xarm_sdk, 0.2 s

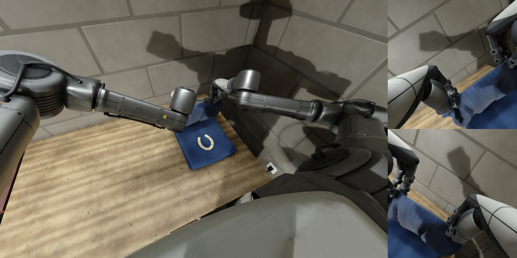R 609 -359 248, 20 10 -97, 98 6 21, 1, tips 16 36 134, 26 53 135, 7 54 137, -11 52 131. L 610 -196 248, 20 -10 -97, -97 8 -21, 1, tips 16 -36 135, 25 -52 135, 7 -55 137, -11 -52 131. Base. Head -24 52. Camera 125 -35 728, 56 -25 -79, -41 -91 0
right.set_servo_cartesian([608.6, -359.2, 248.0, 168.0, -4.8, 94.5])
right.set_gripper_position(9)
right.move_thumb(16.2, 36.2, 134.3)
right.move_index(26.0, 52.5, 135.2)
right.move_middle(7.2, 54.4, 137.1)
right.move_ring(-11.0, 51.6, 131.4)
left.set_servo_cartesian([609.7, -195.8, 247.9, -167.8, -4.9, -95.7])
left.set_gripper_position(9)
left.move_thumb(16.1, -36.4, 134.9)
left.move_index(25.5, -52.1, 135.1)
left.move_middle(7.4, -55.3, 137.1)
left.move_ring(-11.1, -51.6, 131.2)
base.move(0.0, 0.0, 0.0)
head.move(-24.0, 51.6)

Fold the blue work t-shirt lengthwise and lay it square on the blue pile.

right.set_servo_cartesian([598.5, -358.5, 238.8, 168.0, -4.9, 94.5])
right.set_gripper_position(4)
right.move_thumb(22.0, 81.3, 110.4)
right.move_index(17.2, 28.2, 121.4)
right.move_middle(4.8, 38.0, 127.7)
right.move_ring(-11.0, 51.2, 131.2)
left.set_servo_cartesian([599.6, -195.2, 237.8, -167.9, -4.8, -95.7])
left.set_gripper_position(0)
left.move_thumb(23.1, -82.9, 109.4)
left.move_index(17.0, -27.4, 121.2)
left.move_middle(4.9, -38.3, 127.9)
left.move_ring(-11.1, -51.8, 131.3)
base.move(-0.1, 0.0, 0.0)
head.move(-24.0, 51.5)
